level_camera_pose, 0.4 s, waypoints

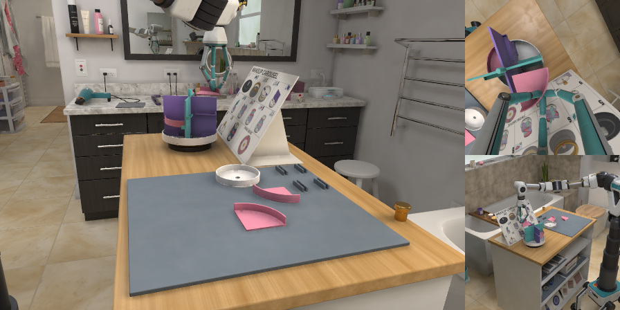R -60 153 1189, 0 100 2, 75 -1 67, 1, tips 0 -6 199, 6 5 200, -6 4 200. Base. Camera 1219, 1 32 95, 100 -3 0
R485538547500600502575499567001t500500500i500500500m500500500 B500500500

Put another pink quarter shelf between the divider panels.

R483556548500600503573498568006t500516494i490488494m511488494
